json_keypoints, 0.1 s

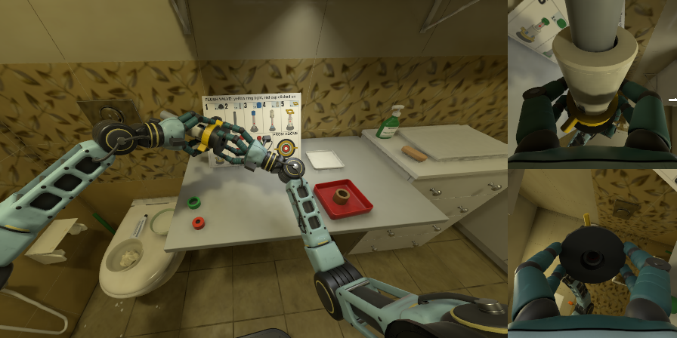R 588 -15 1044, 50 83 27, 34 10 -94, 81, tips 19 -48 132, 19 49 132, -19 49 132, -19 -49 132. L 620 39 1060, 54 -77 -34, 10 -34 93, 42, tips 18 30 130, 19 -28 131, -19 -44 131, -19 44 131. Base. Head -11 41. Camera 137 -16 1322, 73 -15 -66, -20 -98 0
{"right": {"points": [528.7, -114.4, 1011.5, 571.2, -20.4, 1091.1, 605.2, -10.0, 996.3], "thumb": [19.1, -48.5, 131.6], "index": [18.6, 49.0, 132.1], "middle": [-18.6, 49.5, 131.6], "ring": [-18.6, -49.3, 132.0]}, "left": {"points": [554.7, 130.9, 1101.1, 623.1, 28.1, 1089.1, 616.6, 49.6, 1030.8], "thumb": [18.3, 30.4, 130.5], "index": [18.6, -28.2, 130.7], "middle": [-18.6, -43.6, 130.8], "ring": [-18.6, 43.5, 131.1]}, "base": [0.0, 0.0, 0.000], "head": [-0.200, 0.721]}

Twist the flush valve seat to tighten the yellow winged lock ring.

{"right": {"points": [528.5, -114.0, 1012.1, 596.5, -32.1, 1082.4, 578.5, 3.1, 1005.5], "thumb": [18.6, -36.9, 132.2], "index": [18.6, 31.3, 132.7], "middle": [-18.6, 28.6, 132.0], "ring": [-18.6, -31.0, 132.5]}, "left": {"points": [554.2, 132.1, 1096.8, 621.6, 30.9, 1083.2, 618.5, 46.1, 1038.0], "thumb": [19.1, 14.5, 126.5], "index": [19.6, -0.4, 120.8], "middle": [-17.6, -1.5, 119.8], "ring": [-17.6, 0.8, 120.0]}, "base": [0.0, -0.1, 0.000]}
